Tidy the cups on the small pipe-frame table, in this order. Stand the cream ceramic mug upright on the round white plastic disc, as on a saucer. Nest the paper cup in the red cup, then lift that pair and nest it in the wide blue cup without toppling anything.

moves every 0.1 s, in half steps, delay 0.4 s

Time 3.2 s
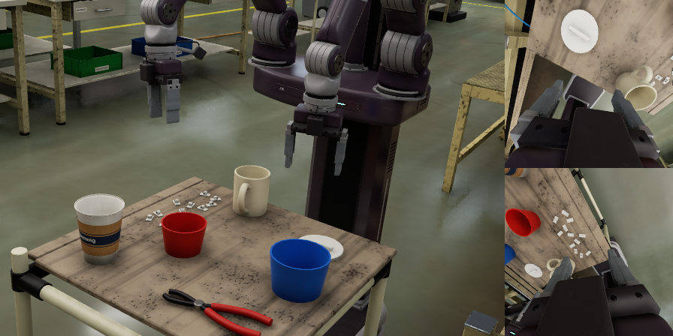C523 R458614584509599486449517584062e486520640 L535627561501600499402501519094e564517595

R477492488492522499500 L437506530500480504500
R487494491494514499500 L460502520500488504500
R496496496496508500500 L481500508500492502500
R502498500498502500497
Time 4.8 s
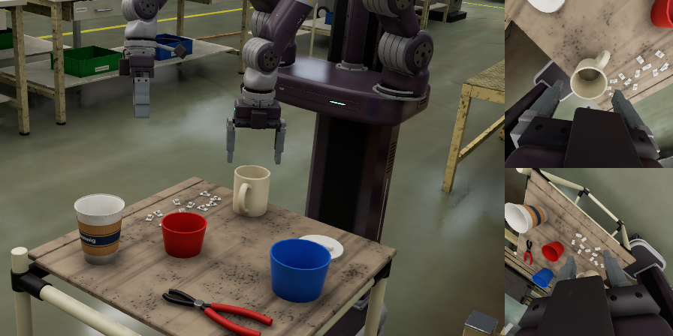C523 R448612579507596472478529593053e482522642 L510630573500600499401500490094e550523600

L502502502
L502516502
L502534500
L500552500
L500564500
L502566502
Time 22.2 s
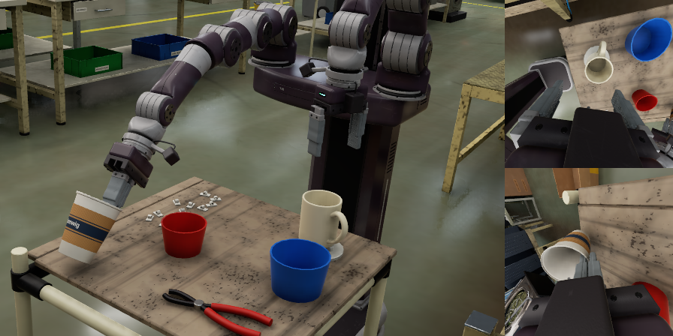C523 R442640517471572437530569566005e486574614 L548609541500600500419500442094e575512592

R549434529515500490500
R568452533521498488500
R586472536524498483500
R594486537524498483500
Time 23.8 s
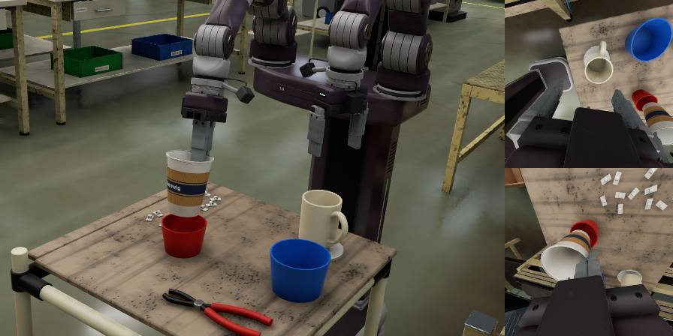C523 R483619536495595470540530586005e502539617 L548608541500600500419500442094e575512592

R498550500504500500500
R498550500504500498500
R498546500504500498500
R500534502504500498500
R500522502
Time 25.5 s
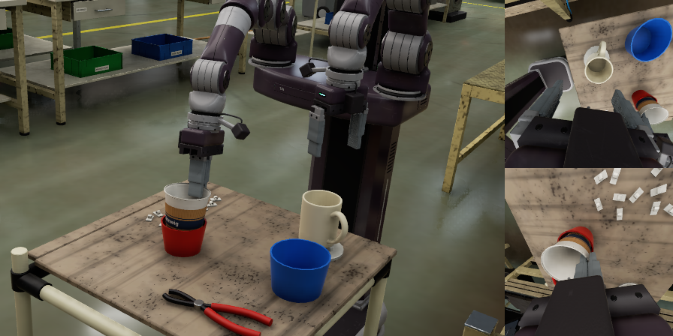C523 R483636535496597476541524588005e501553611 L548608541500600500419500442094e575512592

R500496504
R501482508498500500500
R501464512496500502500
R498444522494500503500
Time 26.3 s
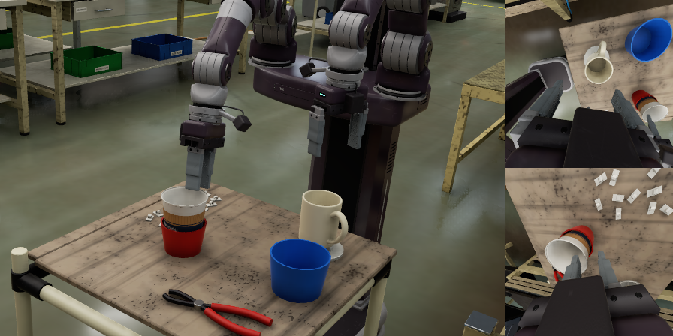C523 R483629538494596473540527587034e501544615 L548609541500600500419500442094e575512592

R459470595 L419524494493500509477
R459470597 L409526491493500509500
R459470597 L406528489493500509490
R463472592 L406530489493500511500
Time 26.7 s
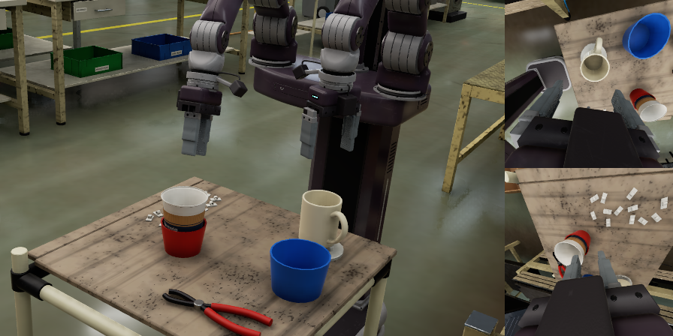C523 R478618553493595470540530587034e500527626 L541611540498600499419498442094e571515590

R464474586502502500500 L404530489493500511491
R473478567 L404530489493500511500
R481484548 L406528489491500511492
R491492527 L411526491493500511500
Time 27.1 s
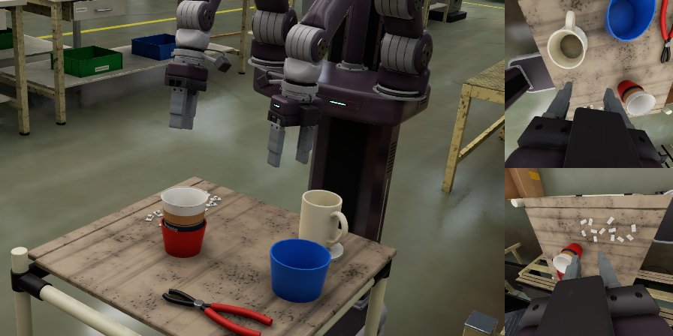C523 R469611573494595470540530587034e497515640 L520617538492600494419490442061e561523587

L417526492493500511496
L435520492495500509500
L457512494497500506500
L478504498
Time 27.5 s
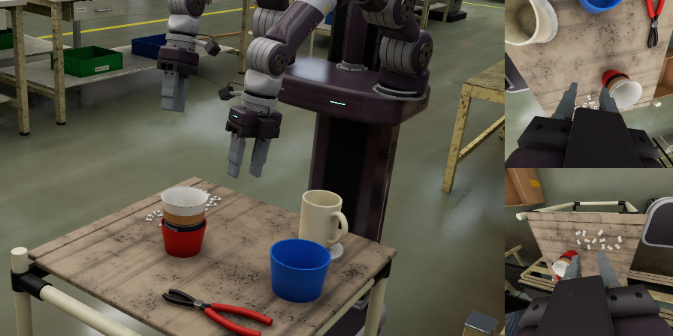C523 R464608584493595470541530586034e496511648 L499624535486598490420483443044e550535585

hold
L502498500498500502500
R500498502
hold
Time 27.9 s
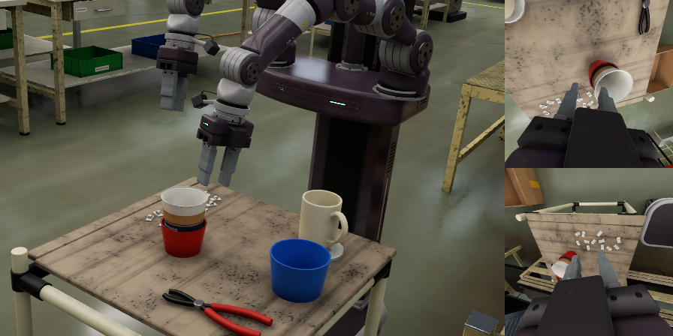C523 R464608584493595471541529586034e496511648 L489628534482598487421478443040e545542584

hold
L498510498
L491526495500500500497
L489542493
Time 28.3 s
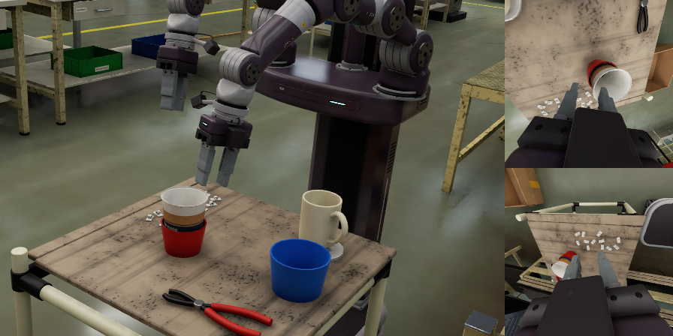C523 R464608584493595471541529586034e496511648 L489628534481597486421477443040e545542584

L489554493
L489556493
L491554495
L494542497
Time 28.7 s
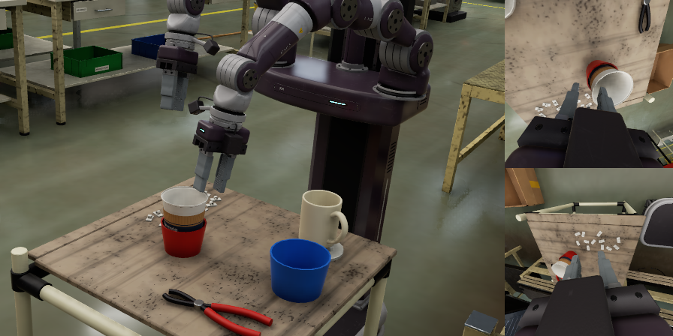C523 R464608584493595471541529586034e496511648 L487633533482597487421478443037e543547583

L496528498
L500514500
hold
hold
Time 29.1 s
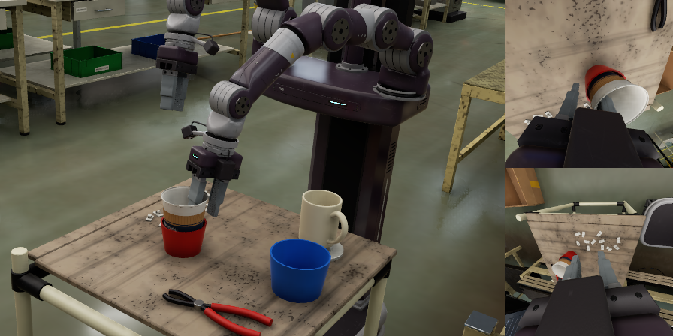C523 R464608584493595471541529586034e496511648 L484645531482597487421477443037e541558581

L500496500500500500472
hold
L502498502
hold
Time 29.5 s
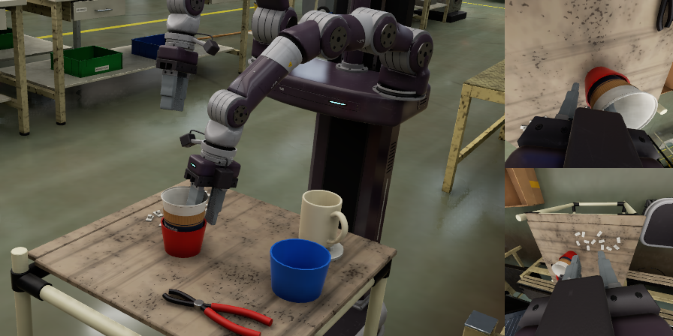C523 R464608584493595471541529586034e496511648 L484647531482597487421477443037e540560580

hold
L502498502500500500497
hold
hold
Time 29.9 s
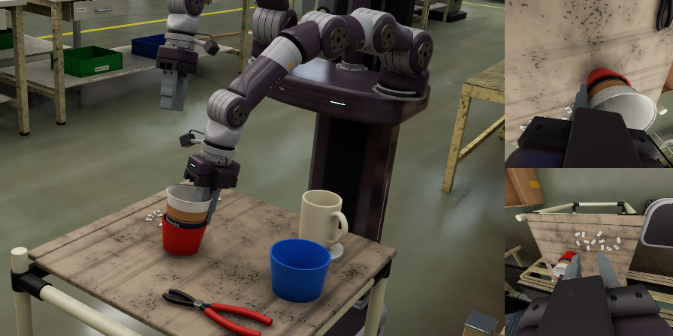C523 R464608584493595471541529586034e496511648 L484647531482597487421477443010e540560580

L502476502
L502450500
L506428497
L517418492
L538422482500496500500
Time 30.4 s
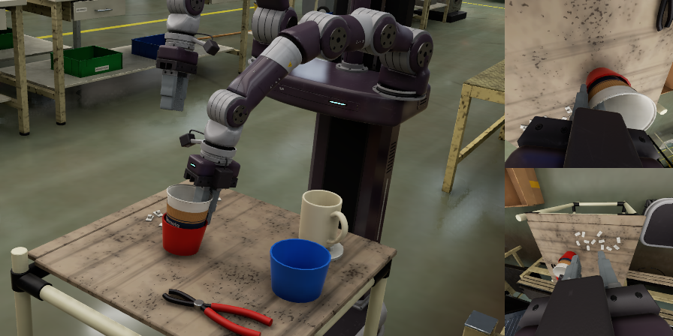C523 R464608584493595471541529586034e496511648 L484647531482597487421478443009e540559580

L562436472502494498500
L581460462502492498500
L592480455502492498500
L596492452502492498500
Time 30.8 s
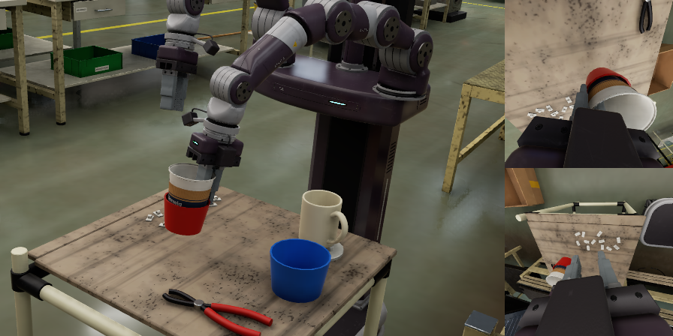C523 R464608584494595471541529586034e496511648 L487631529482597486421477443009e545547581

L596496452502490498500
L598496452502490496500
L596494454502492496500
L592496457502492498500
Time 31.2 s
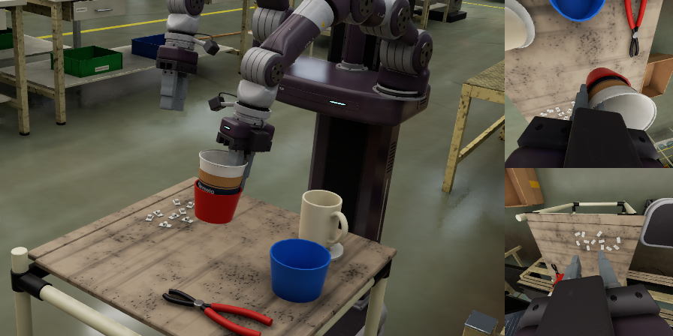C523 R464608584494595471541529586034e496511648 L504624520483598487424479438009e555539577

L582496460500492498500
L565496469500494498500
L542498482500496498500
L521498492
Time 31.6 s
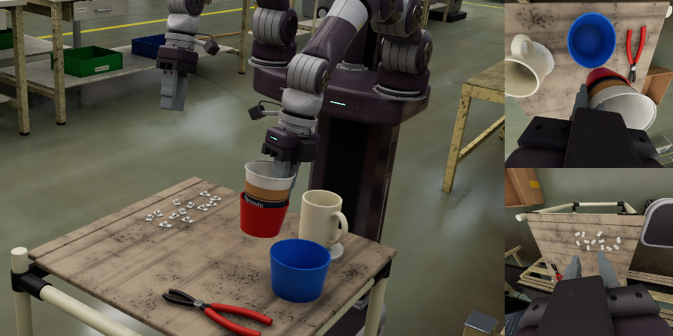C523 R464608584493595471541529586034e496511648 L525623509486598487428481433009e565538571

hold
hold
hold
hold
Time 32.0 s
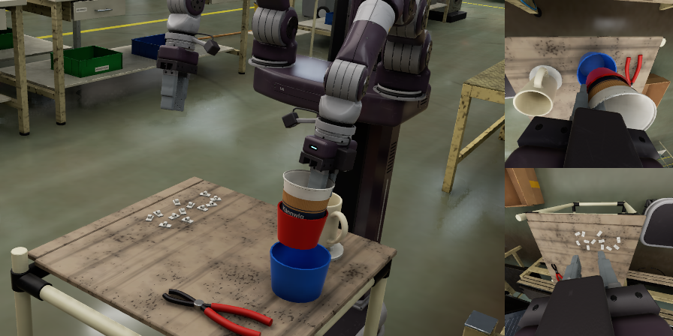C523 R464608584493595471541529587034e496511648 L538623503487598487431482430009e570538568

L500512502
L500528502
L500542502
L500548502
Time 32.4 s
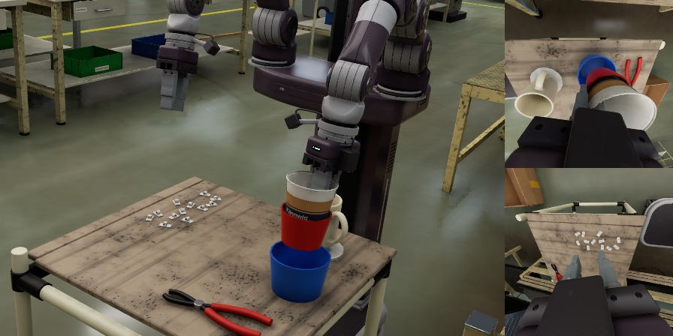C523 R464608584493595471541529587034e496511648 L538623503488598487431482430009e570538568

L500550502
L500544502
L500532502
L500522504
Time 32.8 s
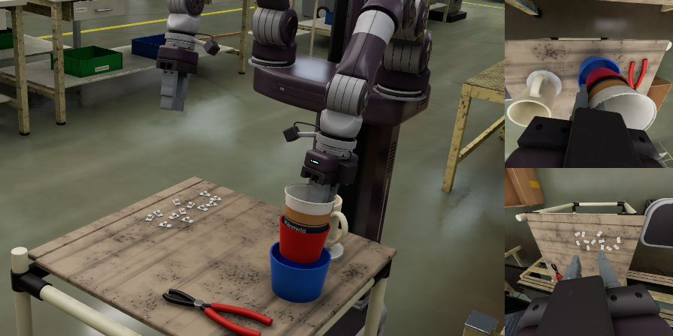C523 R464608584493595471541529586034e496511648 L538632503488598487431482430009e569543566

L500508502
hold
hold
L500500502500500500511
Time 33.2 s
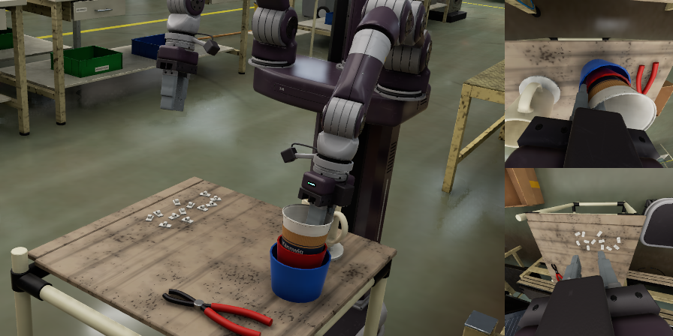C523 R464608584493595471541529587034e496511648 L538641503488598487431482430009e568548565

hold
hold
hold
hold
L502496504
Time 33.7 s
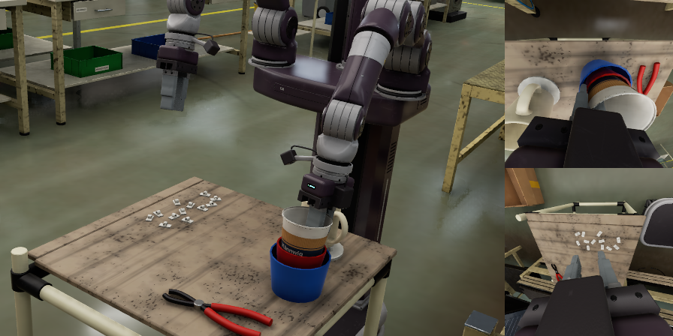C523 R464608584493595471541529586034e496511648 L538641503488598487431482430020e568548565

L502490502500500500516
L500486502
L500482502
L502474502
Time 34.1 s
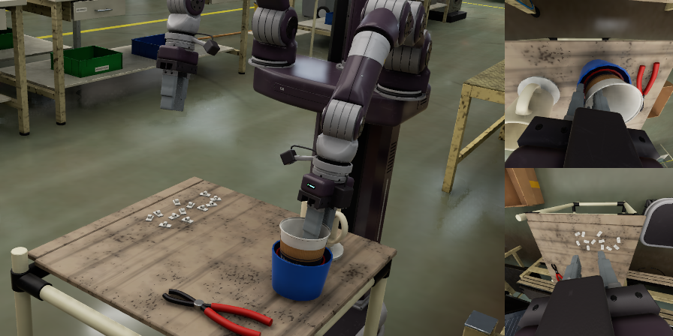C523 R464608584493595471541529587034e496511648 L538641503488598487431482430020e568548565

L502464504
L503442506
L505422510
L512416523
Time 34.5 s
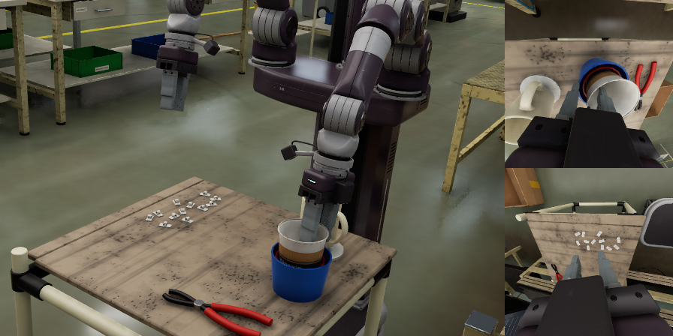C523 R464608584493595471541529587034e496511648 L538637503488598487431482430036e569546566

L520422538
L528436556
L531452567
L526466556
